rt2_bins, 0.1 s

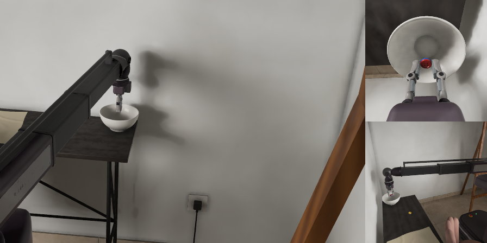R 225 1006 87, 0 0 -100, 0 100 0, 21. Camera 495 -982 1049, -1 89 -45, 100 5 7

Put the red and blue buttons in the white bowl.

0 128 128 120 128 128 128 199
